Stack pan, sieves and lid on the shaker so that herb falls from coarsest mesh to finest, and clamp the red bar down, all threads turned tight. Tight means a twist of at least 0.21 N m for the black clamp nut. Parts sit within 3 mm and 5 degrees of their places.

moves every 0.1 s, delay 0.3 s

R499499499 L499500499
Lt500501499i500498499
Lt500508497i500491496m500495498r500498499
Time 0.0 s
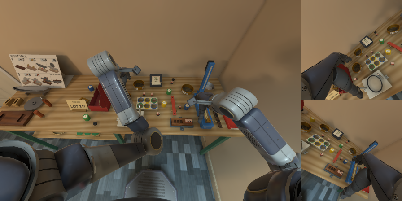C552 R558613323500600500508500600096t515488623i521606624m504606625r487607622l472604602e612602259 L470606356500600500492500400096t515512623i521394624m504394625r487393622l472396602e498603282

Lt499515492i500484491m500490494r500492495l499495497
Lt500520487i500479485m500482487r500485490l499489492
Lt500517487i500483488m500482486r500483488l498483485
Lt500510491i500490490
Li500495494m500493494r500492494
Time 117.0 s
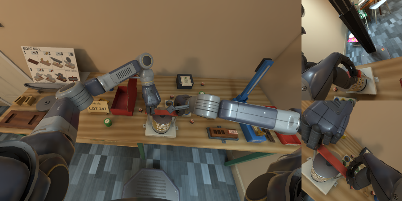C552 R538624328500600500489500599019t515529624i524562625m506564625r490541557l478541552e618567279 L499624331500600500473500596019t516471624i523436625m506438625r490457556l478458551e433581316

R500499499500495499500t500505499i499497499m500497499 L499500500501495500500t500494499i499503499m500503499
R500499499500492500500t500499500i500501500m500501500 L500500500501492500500t500501500i500499500m500499500
R500500498500487500500t500498500i500502500m500502500 L500500500500486500500t501502500i500498500m500498500
R500500498499474500500t499497500i500503500m500504500 L499500499500473500500t500503500i500497500m500497500e478509490
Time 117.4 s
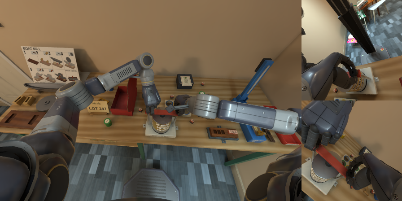C552 R538624328500600501488499599020t516529624i524563625m506564625r490542556l478542551e617567280 L499624331500600500472500596020t515471624i523436625m506437625r490457556l478458551e433580317

R499501498499460500500t499496500i500505500m500505500r500500501l500499501e512460483 L499500499501460500500t500504500i500497500m500496500e483506494
R499499498500460500500t499496500i500506500m500505500r501498503l500498503e504443492 L499499499500460499500t500504500i500495500m500494500r500501502l500501501
R500498499501467501500m500503500r500499506l501497505e495450500 L499499498501467498500i500498500r500502506l501502505
R499498501501472501500i500502500m500501500l500499504 L498500498500472499500i500499500r500502504l500501504
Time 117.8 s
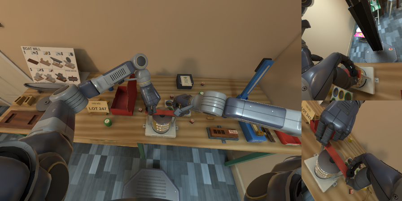C552 R538624327500600499460501592027t516526624i524567625m506568625r490542556l478542551e620564275 L499624331499600500445499583026t515474624i523432625m506434625r490457556l478458551e427583314

R500498502501474501500r500500503l500500502 L499499499500473500500r500502506l500501503
R500499500500471500500r500500502l500500502 L500500499500470500500r500501505l501502503
R500500499500466500500r500500502 L501499499500467500500l501501503e481507482
R499499498500463501500r500500502l501500502 L500499499500465499500
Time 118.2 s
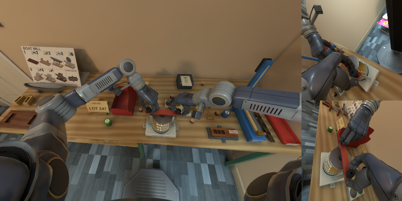C552 R538624328501600500421500562034t515523624i524572625m506571625r490541562l478540556e621545273 L499624331500600500412500547033t515477624i523429625m506429625r490459561l478460555e416588307

R499499498500459500500r500500502l501500502e489528519 L499499499500460500500r500500501l500500501
R499500499500453500500r500500502e481519529 L499500498500454500500l500500501e495520481
R499500500500449500500 L499499498500450500500l500500501
R499500499501448500500e468506539 L500498500500448499500m501500500e512521492
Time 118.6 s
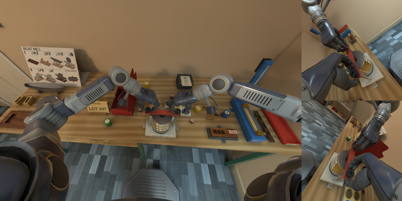C552 R538624328500600500401500516034t515522624i524572625m506571625r490540564l478540558e621559275 L499624331500600500400500498034t515478624i523429625m506429625r490460565l479461558e408592299

R500500498501448500500 L500499500500447500500
R501499499500447499500e461495537 L500500499500447500500
R500500499500446499500 L500500499500446500500
R500500499501446499500e459491530 L500500499500445501500e547503525
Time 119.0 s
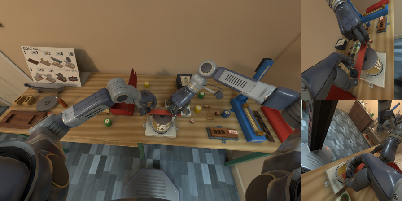C552 R538624328499600500417500444034t515522624i524572625m506571625r490540566l479540559e611564288 L499624331500600500428500431034t515478624i523429625m506429625r490460566l479461559e409600293

R500500499500458499500 L500499499500457501500
R501499499500480499500 L500499499501479501500
hold
hold
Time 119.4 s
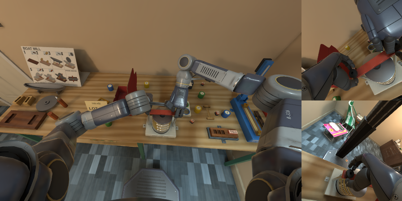C552 R538624328500600500481500402034t515522624i524572625m506571625r490540566l479540559e595563302 L500624331501600500498500400034t515478624i523429625m507429625r490460566l479461559e425605299

hold
R499500500500500500500
hold
Re499506500
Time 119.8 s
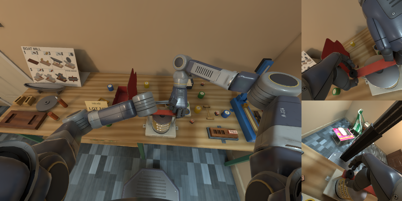C552 R538624328500600500491500400034t515522624i524572625m506571625r490540566l479540559e591562305 L499624331501600501509501400034t515478624i523429625m507429625r490460566l479461559e430605302

R500499498e500513499
Rt500501501i500497500m500498500e500517498 Lt500498500i500503500m500503500
Rt500504501i500495500m500495500e499516498 Lt500496500i500505500m500505500
R500500499501501500500i500495500m500495500 L500500499500501500500t500496500i500505500m500505500
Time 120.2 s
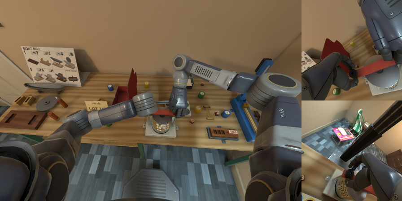C552 R538624328500600500491500400034t515522624i524572625m506571625r490540566l479540559e591563304 L499624331500600500509500400034t515478624i523429625m507429625r490460566l479461559e430605302

Rt500506500i500495500m500495500 L499500499t499496500i500505500m500506500
R500499499500501500500t499506500i500495500m500495500 L499499499500501500500t499501500i500505500m500506500
R500499499500502500500t499501500i500494500m500495500 L499499499500502500500i500505500m500506500
R500499499500502500500t500505498i499498499m500498499 L500500499500502500500i500506500m500500499
